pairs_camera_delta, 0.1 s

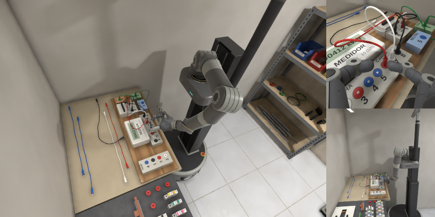R -89 88 1225, -87 -7 48, 42 -62 66, 25, tips 0 -25 158, 30 125 157, 0 23 160, -30 125 157. Base. Camera 1952, 11 -64 -76

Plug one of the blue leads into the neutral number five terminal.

position x=+22 y=+18 z=-34 rotation rx=-1.4 ry=+0.4 rz=-0.6 thumb thumb_x=+0 thumb_y=-1 thumb_z=+0 index index_x=+0 index_y=+0 index_z=+0 middle middle_x=+0 middle_y=+1 middle_z=+0 ring ring_x=+0 ring_y=-1 ring_z=+0 | base forward=+0 left=+0 turn_left=+0.0
